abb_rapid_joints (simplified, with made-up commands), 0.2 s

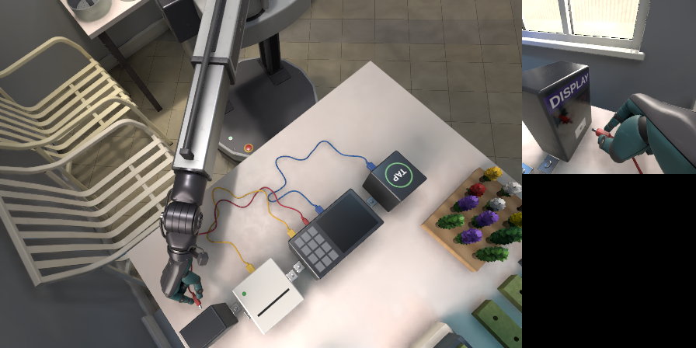R joints 38 89 252 -8 -41 58, 766 -540 46, 54 9 -84, 16 -99 0, 0, tips 18 39 122, 16 61 122, 7 32 70, -8 28 64, -17 31 56. Torso joints 570. Base. Camera 879 -308 906, -34 8 -94, 49 86 -10
MoveAbsJ [37.8,88.9,252.0,-8.0,-41.1,58.2], v10, fine, tool0;
g_MoveTo 0.0;
Set_thumb [17.8,38.6,121.7];
Set_index [15.9,60.7,122.0];
Set_middle [6.8,32.2,70.0];
Set_ring [-7.5,28.3,64.1];
Set_little [-16.8,30.7,56.4];
Set_torso [570.0];
Set_base [0.0,0.0,0.0];

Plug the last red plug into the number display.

Set_thumb [18.1,48.7,117.6];
Set_index [17.0,52.1,120.0];
Set_middle [6.7,32.1,70.7];
Set_ring [-7.8,28.4,63.0];
Set_little [-16.6,30.8,57.4];
Set_base [0.1,-0.1,0.0];
